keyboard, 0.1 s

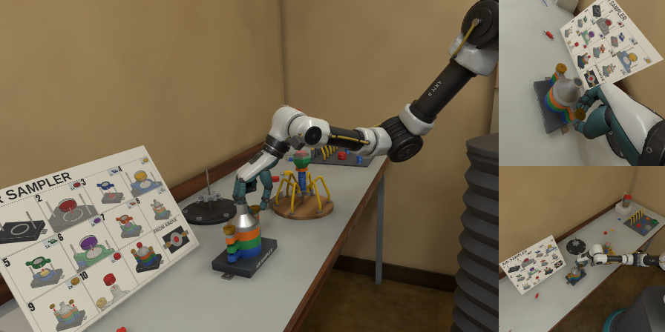R -10 350 851, 0 100 0, -98 0 -22, 20, tips 15 30 124, 24 65 125, 6 65 124, -10 40 63, -21 40 57. Base. Camera 461, -2 28 96, 100 7 0

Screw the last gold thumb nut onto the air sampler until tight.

> e8 x16 thumb 0 2 -1 middle 0 -1 0 little 0 1 0
